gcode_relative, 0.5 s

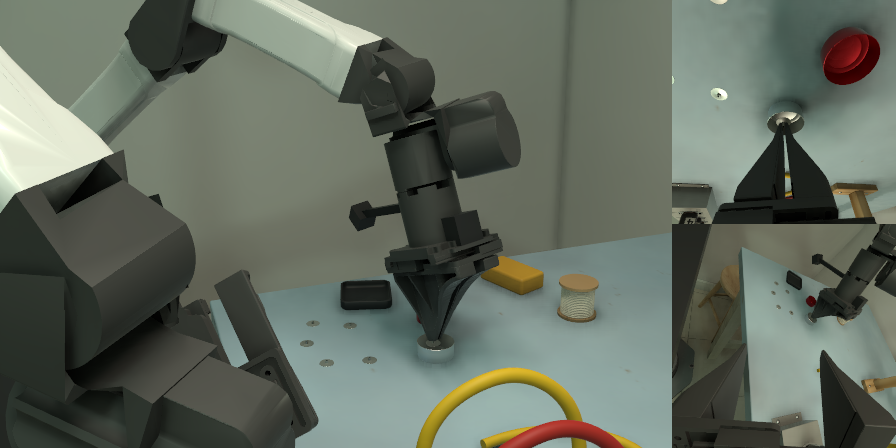R 254 -229 163, 38 80 -47, 87 -13 48, 75. L 472 -20 30, 16 -32 -93, 90 43 0, 2. Camera 273 -726 414, 14 93 -34, 99 -16 -4

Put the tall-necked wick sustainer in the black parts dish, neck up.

T2 G91 G1 X-25.1 Y66.5 Z40.4 A-1.1 B-0.5 C4.7 S1.7
